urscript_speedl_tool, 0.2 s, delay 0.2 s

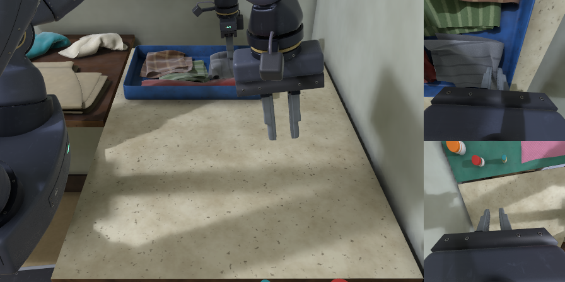R 101 351 511, 16 99 0, -98 16 7, 20. L 57 572 1250, 10 100 2, 1 -2 100, 11. Base. Camera 611, 0 59 81, 100 0 0

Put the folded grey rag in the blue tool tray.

speedl(in_tool([0.001, -0.004, -0.002, 0.00, 0.00, 0.00]), a=5) # right
rq_move(209) # right
speedl(in_tool([0.001, 0.005, 0.006, -0.01, 0.00, 0.00]), a=5) # left
rq_move(236) # left
set_base([0.000, 0.000, 0.00])
